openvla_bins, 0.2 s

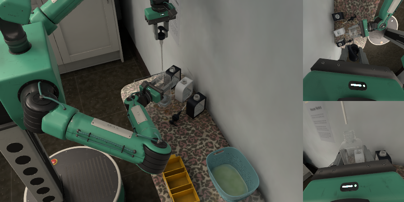R 66 -94 1423, 69 -55 47, 72 46 -52, 56. L 39 -267 1226, 6 69 72, -94 27 -18, 31. Base. Camera 1882, -6 -69 -72

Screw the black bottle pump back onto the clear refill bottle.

128 128 128 128 128 128 115 128 128 128 128 127 127 0 128 128 128
